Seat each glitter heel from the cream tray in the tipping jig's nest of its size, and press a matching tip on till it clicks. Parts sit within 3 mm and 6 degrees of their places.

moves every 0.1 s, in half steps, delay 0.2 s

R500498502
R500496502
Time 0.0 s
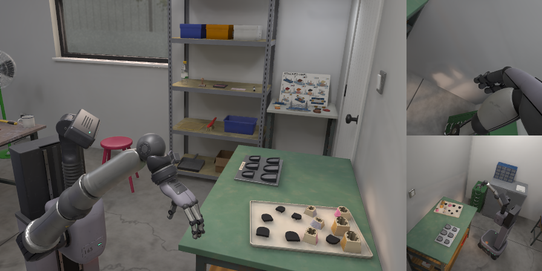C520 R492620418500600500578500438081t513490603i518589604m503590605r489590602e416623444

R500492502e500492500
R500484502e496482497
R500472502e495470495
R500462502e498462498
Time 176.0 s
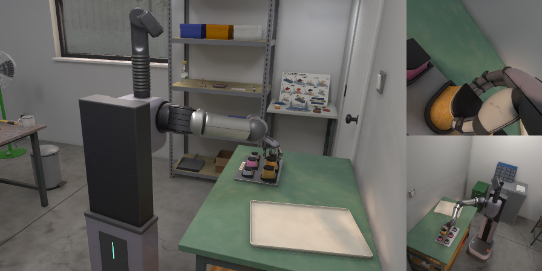C520 R587657610501600497595498469044t512510605i520567605m506567606r492535550e551601544

Rt500497500r500499503
R498494500r500499504
R496480498502500500500
R496466498506500501500r500500502
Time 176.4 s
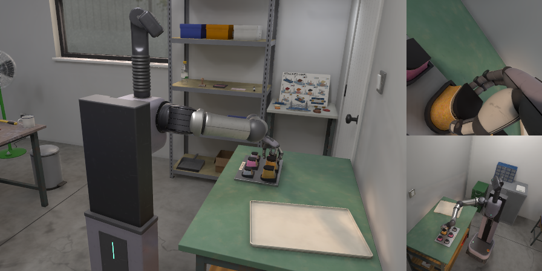C520 R587657610501600497595498469054t512506605i520572605m506572606r492535551e551601544

R496468498
R496478498r500500501
hold
hold
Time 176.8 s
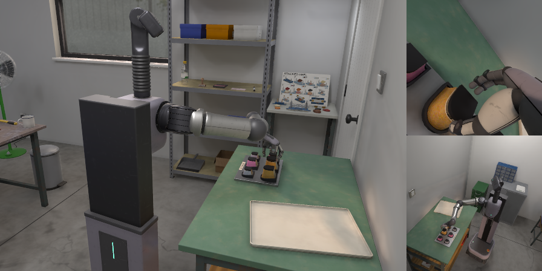C520 R587653610501600499595499469054t512506605i520573605m506573606r492534555e552600542

hold
R498500500t500504500i500495500m500496500
R498502502t500512500i500487500m500488500
Rm500488500
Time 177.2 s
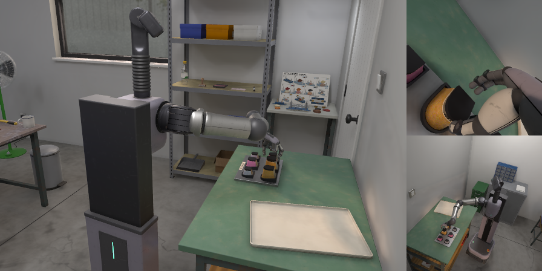C520 R587652609501600500595499469054t512506605i520573605m506573606r492534555e552599542

Rt500511500i500488500m500487500
R498500500t500510500i500490500m500489500
Rt500510500i500495500m500494500
R498500500t500504500i500496500m500495500
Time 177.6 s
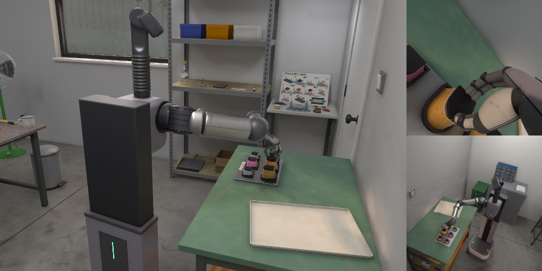C520 R587653610501600500595499469028t512518605i520558605m506559606r492534555e552600542

R498500500t500504500
Rt501507498i499494499m499494498r500500499
R498500500t500502500i500499500m500499500r500500501
Rm500501500
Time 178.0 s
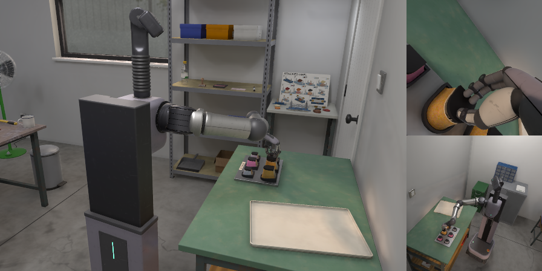C520 R587653610501600500595499469015t513525605i520553605m506552606r492534555e552600542

R498502500r500500501
R496508500
R496516500
R498526498e498516504
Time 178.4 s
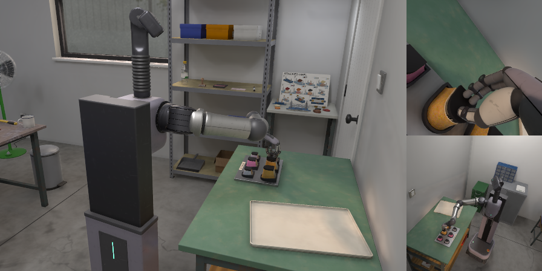C520 R587653610501600500595499469013t513527605i520552605m505552605r492534556e552600542

R498536498
R498544498
R498548498
R500544498t500499500
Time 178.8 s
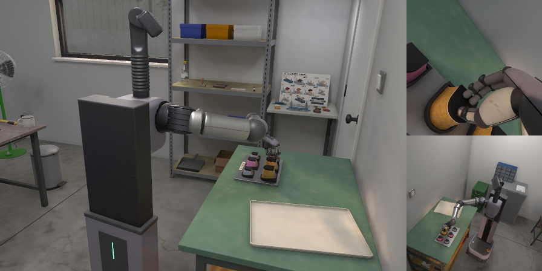C520 R587655610501600501595499469012t513527605i520552605m505552605r492534556e552601543

R500540498i499500500
R502524498496500504500t499497501
R500504498t498496501m500502501
R500482498t498495501
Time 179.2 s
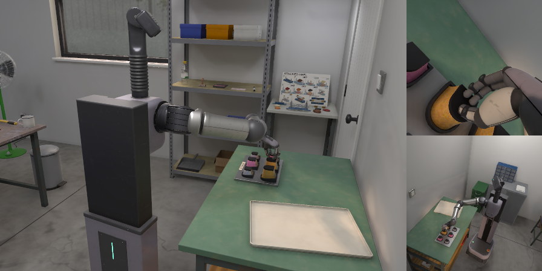C520 R587656610502600502595499468010t514529604i520552605m505551605r492534556e552602543

R498464498t498495501
R498460498t498495501m500502501
Rt500500501m500500501
Rt500502500i501500500m500499500
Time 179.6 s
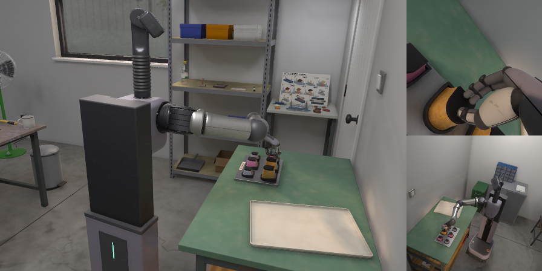C520 R587655610500600500595500469014t512526604i519552605m505553605r492534556e552601542

Rt501502500
hold
hold
R499490492t500493500i500508500m500508500
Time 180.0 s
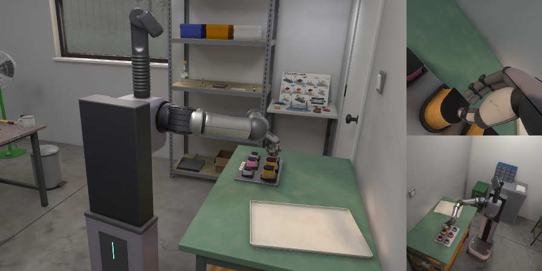C520 R587651610500600500595500469014t512526605i520552605m505552606r492534556e552599542

R500478480t500484500i500516500m500516500
R504458456t500477500i500523500m500523500
R508440432t500478500i500521500m500522500
R512428405t500485499m500514499
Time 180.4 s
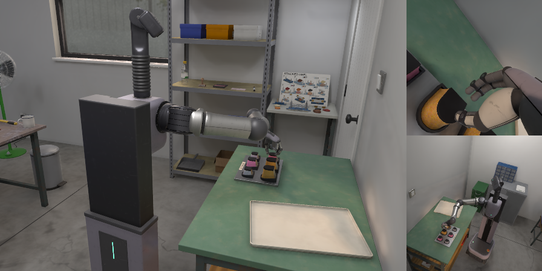C520 R587650609500600500595500469027t512520605i520559605m505559606r492534556e552599541

R514426387
R514440387
R511458401
R508476426
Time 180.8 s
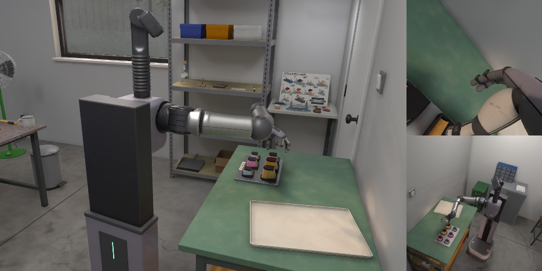C520 R590638593500600500595500469069t512499604i520580605m505580605r492534556e553594527

R506488452
R502496474
hold
hold
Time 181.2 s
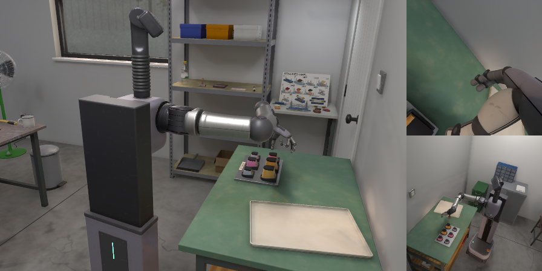C520 R591634581500600500595500469070t512498604i520580605m505580605r492534556e551590514

hold
hold
hold
hold
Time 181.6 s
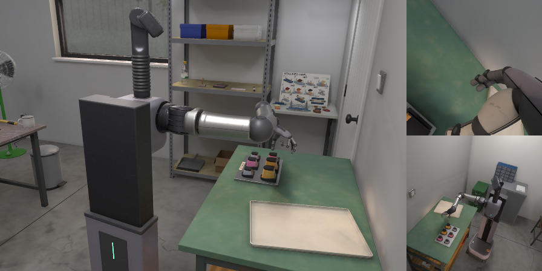C520 R591634580500600500595500469070t512498604i520580605m505580605r492534556e551590513

hold
R498498502
hold
hold
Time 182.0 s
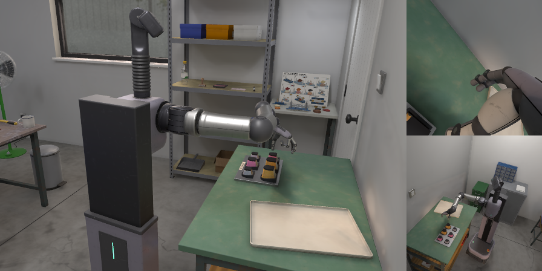C520 R591634580500600500595500469070t512498604i520580605m505580605r492534556e551590513

hold
hold
R498500502
done
